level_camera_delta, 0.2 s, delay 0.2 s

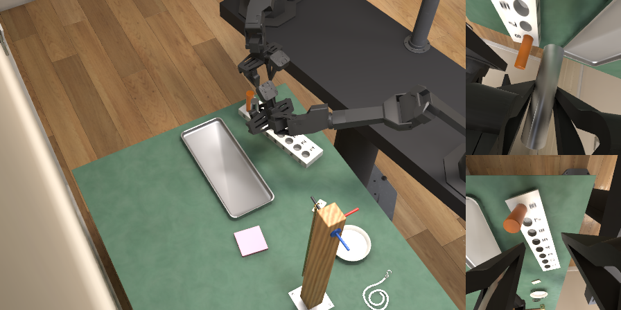R 79 1409 1266, 16 97 -19, 75 0 66, 50. L 43 1401 1151, -51 51 69, -80 1 -60, 23. Camera 1550, -1 82 58, 100 1 0

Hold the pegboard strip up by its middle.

R531530459498499503500 L485469425500493500496
